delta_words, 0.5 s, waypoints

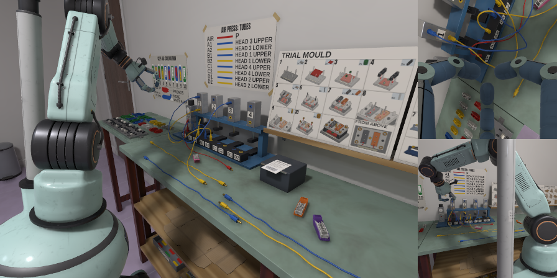R -251 140 1092, 67 73 15, -64 67 -37, 20, tips 0 -18 133, 16 9 133, -16 9 132. Base. Camera 438, -1 34 94, 100 2 0

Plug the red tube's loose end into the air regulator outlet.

R left 1 down 62 near 126 tipaway 3 cw 23 tipleft 6 close 1t500501500i500500500m500501500
